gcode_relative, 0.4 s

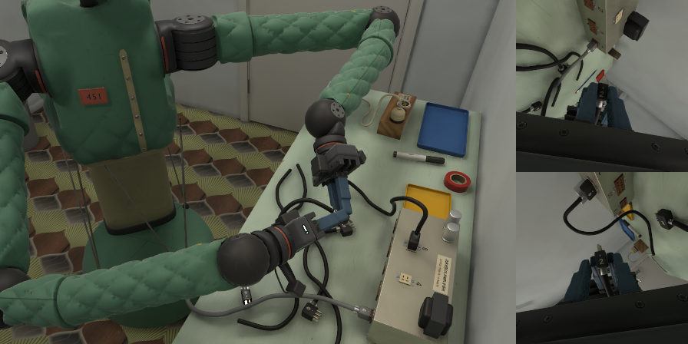R 722 342 150, -20 97 -12, -45 -20 -87, 32. L 708 366 151, 88 -24 -40, 45 20 87, 15. Camera 1188 -7 771, -69 28 -66, 37 93 1

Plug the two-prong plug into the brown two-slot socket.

T1 G91 G1 X7.7 Y-35.8 Z4.3 A-0.8 B-0.8 C0.1 S32.0
T2 G91 G1 X0.5 Y0.2 Z-0.5 A0.5 B0.3 C-0.3 S0.0
